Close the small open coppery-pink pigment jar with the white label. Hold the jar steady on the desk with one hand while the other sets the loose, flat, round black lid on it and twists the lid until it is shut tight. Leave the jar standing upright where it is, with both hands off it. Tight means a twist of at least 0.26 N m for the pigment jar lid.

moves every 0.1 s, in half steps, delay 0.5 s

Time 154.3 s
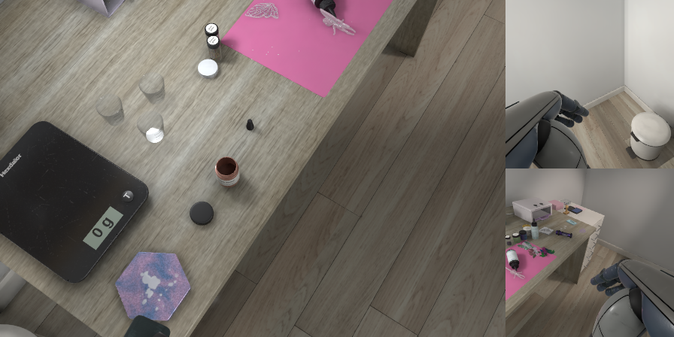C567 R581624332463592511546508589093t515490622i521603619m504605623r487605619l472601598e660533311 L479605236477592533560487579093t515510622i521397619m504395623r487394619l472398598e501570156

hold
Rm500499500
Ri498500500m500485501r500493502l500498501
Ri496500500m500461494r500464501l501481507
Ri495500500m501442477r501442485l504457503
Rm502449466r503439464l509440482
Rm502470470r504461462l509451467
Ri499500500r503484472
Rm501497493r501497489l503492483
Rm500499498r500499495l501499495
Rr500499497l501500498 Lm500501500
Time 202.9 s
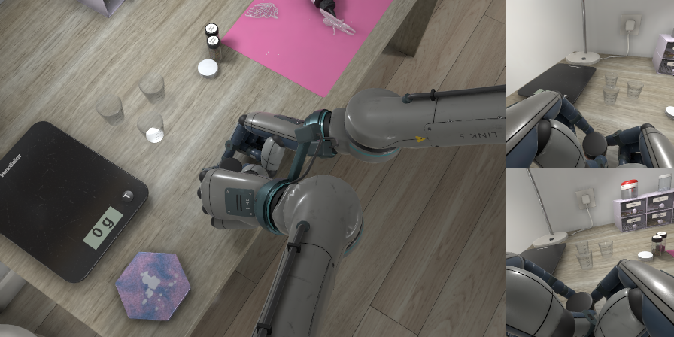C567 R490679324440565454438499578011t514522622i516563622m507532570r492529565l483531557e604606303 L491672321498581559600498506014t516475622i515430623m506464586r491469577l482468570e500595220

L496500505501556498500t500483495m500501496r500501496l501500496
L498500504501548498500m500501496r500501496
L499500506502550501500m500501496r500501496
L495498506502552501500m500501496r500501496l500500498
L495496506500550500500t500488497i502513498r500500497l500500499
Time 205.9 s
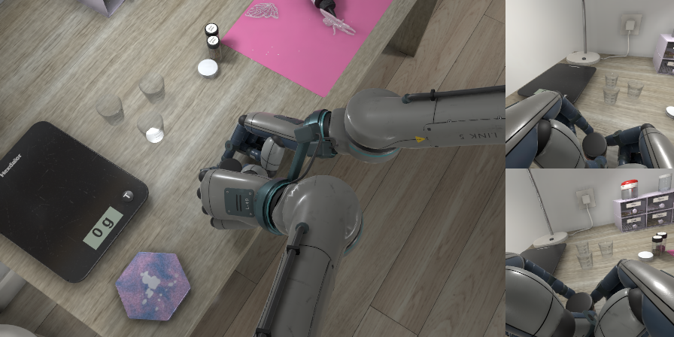C567 R490679324440565454438499578011t514521622i516563622m507532570r492529565l483531557e604606303 L490672321498581559600498506015t515476622i515429623m506464587r492469578l482468571e500597219

L495498502500558500500t499484495i503518496m500502496r500501496
L496498503501548498500t499483495i503519496m501502496r500501496l502501496
L497498505501546498500i502518496m501502496r500501496l501501496
Rt502524493i503481494r500500498 L493496506502548501500m500501496r500501496l501501496e523420586
L490494506501552503500m500501496r500501496l501501496
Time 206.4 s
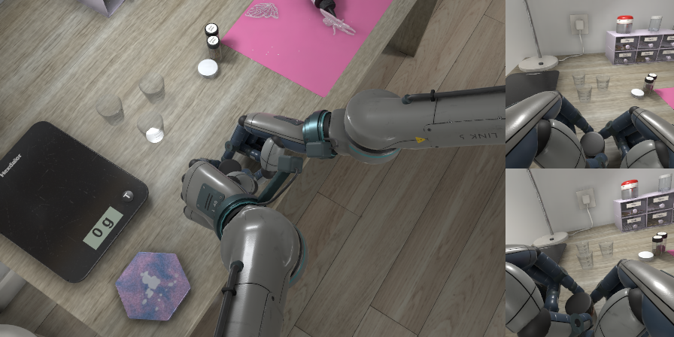C567 R490679324440566454438498578011t515521622i516563622m507532570r492529565l483531557e605606303 L490673322527581552590498456012t517474622i515430623m506465586r492469577l482468569e496595210

L494494504499542502500i502518496m500501496r500501496l501500496
L499496502500522500500m500501496r500501496
Lm500501496r500501496
L503498499500502500500m500501496r500500496l500499498
hold
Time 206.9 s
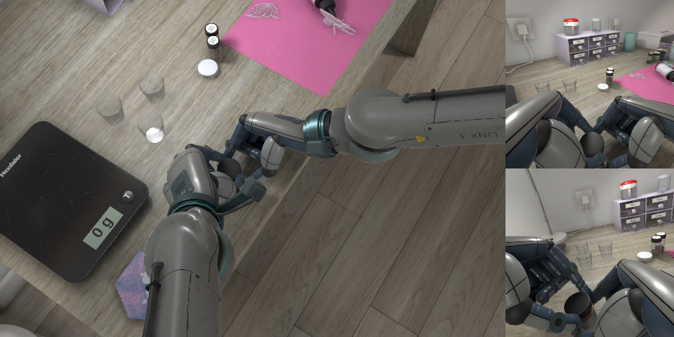C567 R490679324440565454438499579011t515522622i516563622m507532570r492529564l483531557e605606303 L490673322547581535561499421009t516473622i516430623m507467579r492471571l483470563e497580220

Lm500500497r500500497
hold
Lm500499498r500500497
L502500501
hold
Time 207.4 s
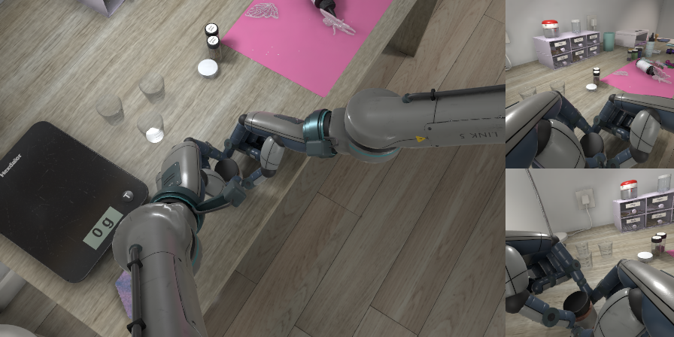C567 R490679324440565454438498579011t516522622i515564622m507533570r492529564l483531557e605606303 L489672322552581528550499413009t516473622i515430623m507469573r492472566l483469558e501578228

hold
hold
Lt500487496i502514497
L502498501500500500500t500495499i501505500r500500499
Lt500501500i500499500r500500501
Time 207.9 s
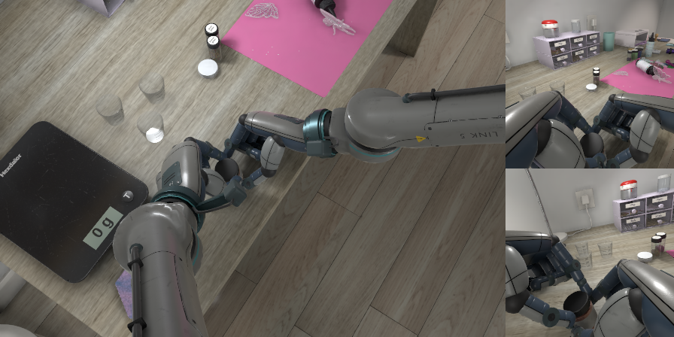C567 R490679325440565454438499579011t516522622i515564622m507533570r492529564l483531557e605606303 L489672322552581528550499413009t516473622i515430623m507468570r492472564l483469557e501578228

L500498500500496500500t500503500i500497500r499500500
L501498498500478500500t500504500i500496500r500500499
L504500497501460498500r500500499
L505504494499454497500
L504504491498458499500t500503500i500501500m500500505r499499504l500500502e478574416
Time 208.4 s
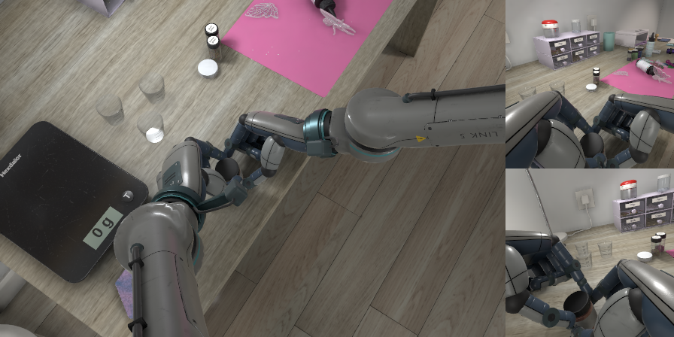C567 R490679325440565454438499579011t516522622i515564622m507533570r492529564l483531557e605606303 L490672322552581528550499413010t516473622i515429623m507468570r493472564l483469557e501577228

L499500493499460502500i501500500m500501507r499499506l500501506e490570436
L499500497500458500500t499504500m500500506r499499506
L503502499500452500500t499504500
L506502501500436500500t500503500m500499502r500500502l500500502
L509502500503422499500i499500500m500499502r500500501l500499502
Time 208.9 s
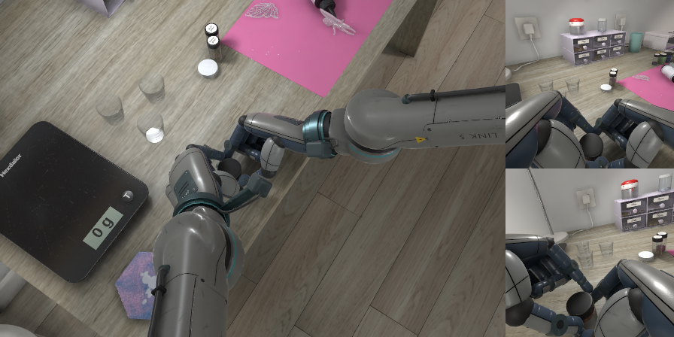C567 R490679324440565454438498578011t514523622i515564622m507533570r492529564l483531557e604606303 L491672322543581541572497430016t516477622i515425623m507468571r493472565l483469557e496582217

L513504502503424499500t501502501e524524551
L512506503500442500500t501497501i500505500m499496509r500498506l500498508e525518554
L510506502499468502500t500496501i500507500l500498507
L504504502t499496500i500507500
L501504503500500500500t500495500
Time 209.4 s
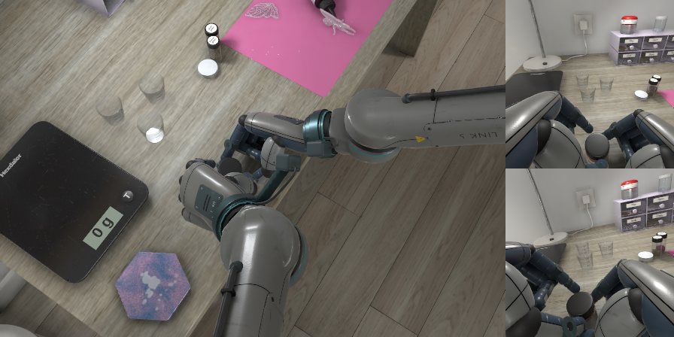C567 R490679324440566454438498578011t514523622i515564622m507533570r492529564l483531557e605606303 L490672321518581556596498473018t514480621i516425623m507468578r492471572l483470563e496595209

L499504502500502500500t500499500i500504500
L502502501500502500500t500492498i501510499m500500498r500501498l500500499
L500502500500510500500t501485496i503518497m500502496r500501496l501501496
L497502501500532500500t501481494i503521496m500502496
L495502502500554500500t501482494i503519496m500502496r500501496l502501496
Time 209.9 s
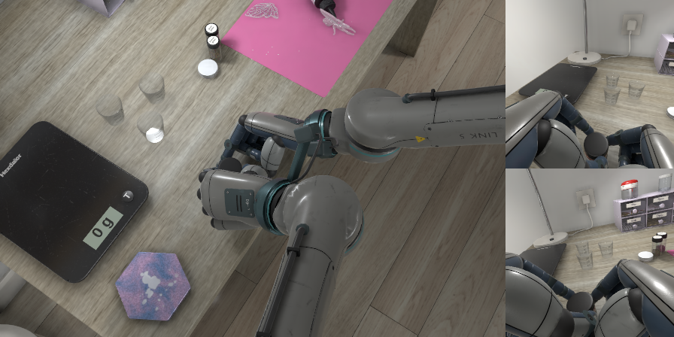C567 R490679324440565454438498578011t514523622i515564622m507533570r492529564l483531557e604606303 L490672321497581559600498507015t515476622i515430623m506464587r492469578l482468570e500598218

L492502503500572500500i502517496m501502496r500501496l502500496
L494502504500578500500i503518496m501501496r500501496l501500496
L496502503500566500500t501482494i503519496m500501496r500501496l501501496
L498500504501550498500t501484495m500501496r500501496l500501496
L500500504501544498500t500490497i501514497m500501496r500501496l500500496
